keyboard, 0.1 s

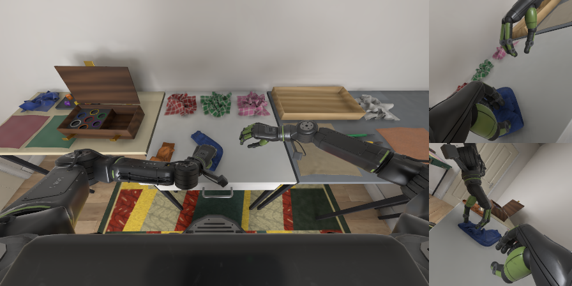R 137 510 351, -48 87 12, -85 -49 21, 24, tips 15 27 124, 21 66 125, 4 67 125, -13 67 122, -27 68 110. L -17 550 290, 7 97 21, -32 23 -92, 30, tips 15 -24 125, 21 -70 125, 4 -69 126, -12 -70 122, -27 -72 109. Base. Head 0 55. Camera 1361, 0 82 57, 100 0 0

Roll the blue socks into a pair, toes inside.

R> x1 L> w1 i1
